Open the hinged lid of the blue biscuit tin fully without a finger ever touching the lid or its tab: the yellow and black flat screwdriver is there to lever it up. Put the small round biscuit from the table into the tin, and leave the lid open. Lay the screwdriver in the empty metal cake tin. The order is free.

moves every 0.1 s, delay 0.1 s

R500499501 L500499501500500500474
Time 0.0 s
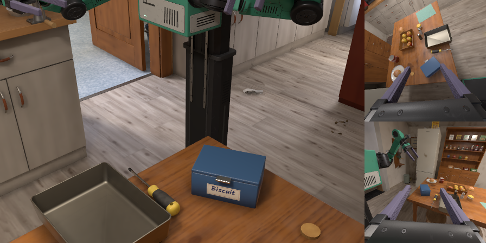C531 R414574511586510451451499413080e401593599 L532564472468573440437531571080e587577533

L500501501501497500500
L499503500503492501500
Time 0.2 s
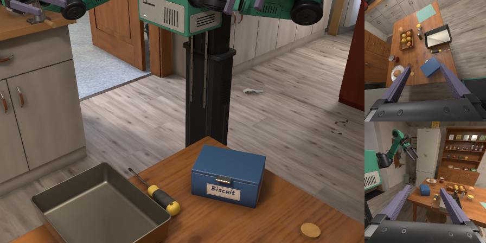C531 R414573511586510451450500413080e401593599 L532564471469573440436531571080e587576533

L497507498504488501500
L494511495506484501500
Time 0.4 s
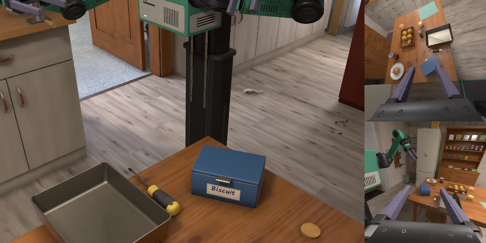C531 R414573511586510451451500413080e401593598 L532565471473575440431529567054e587575533

L490516492506482502500
L486521490506482502500
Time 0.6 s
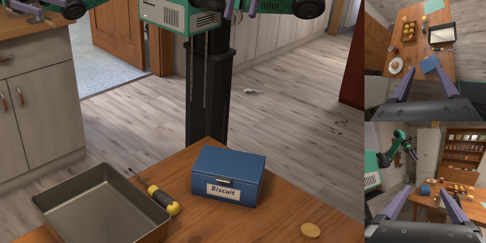C531 R414573511586510451451500413080e401593598 L530568469480578440423525559054e587572532

L483526488506483503500
L481529486506483503500
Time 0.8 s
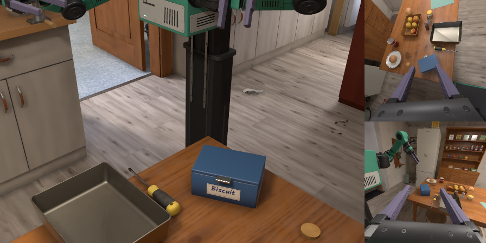C531 R414573511586510451451500413080e401593598 L527573467486580442415521549054e587568530

L478532484506482504500e490488468
L475535482505482504500e486491462
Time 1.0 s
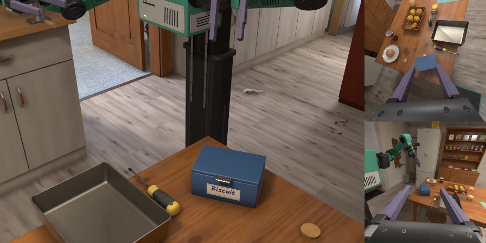C531 R414573511586510451451500413080e401593598 L522580463492583444409517538054e586564526

L473538480504482505500
L473540480504482505500
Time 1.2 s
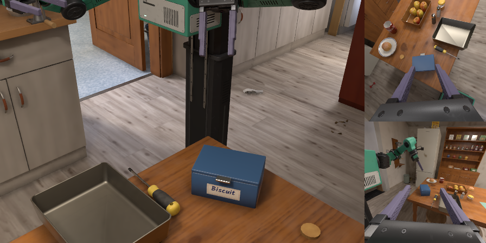C531 R414573511586510451450500413080e401593599 L517588459497585447404513526054e583562517

R501499502 L473540480504483505500
L472541480504483506500
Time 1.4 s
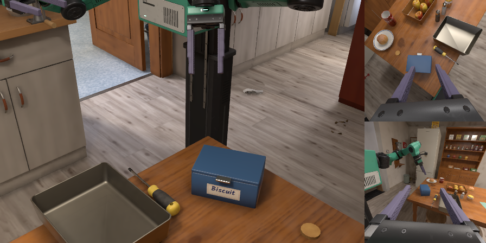C531 R414573511586510451450500413080e401593599 L511597454501587450401509513054e578561509

L472542480504482506500
L473542479503482506500
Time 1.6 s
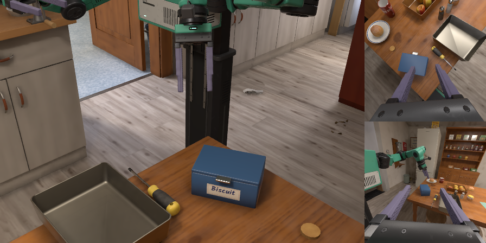C531 R414574511586510451450500413080e401594599 L505606450504588453400505500054e572563501

L475541479502483507500
L477541480502483507500
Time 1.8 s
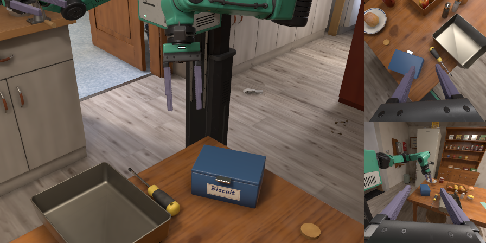C531 R414574511586510451450500413080e401594599 L499615445506590457401501487054e566567494

L479539481501482507500
L482538482501482507500
